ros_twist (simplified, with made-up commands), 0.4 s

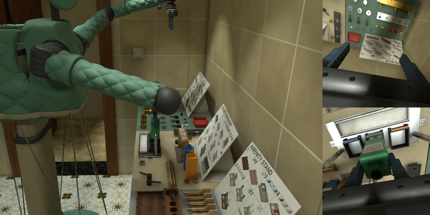R 552 108 156, 0 0 -100, -1 100 0, 52. L 673 618 665, 0 0 -100, 0 100 0, 110. Base. Camera 516 -1446 835, 4 93 -35, 100 -4 1

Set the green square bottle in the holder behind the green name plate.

right_twist: {linear: {x: -0.003, y: 0.001, z: -0.063}, angular: {x: 0.02, y: 0.00, z: -0.02}}
right_gripper: {position: 0.042}
left_twist: {linear: {x: 0.000, y: 0.002, z: -0.001}, angular: {x: 0.00, y: 0.00, z: 0.00}}
left_gripper: {position: 0.110}
cmd_vel: {linear: {x: 0.000, y: 0.000}, angular: {z: 0.000}}
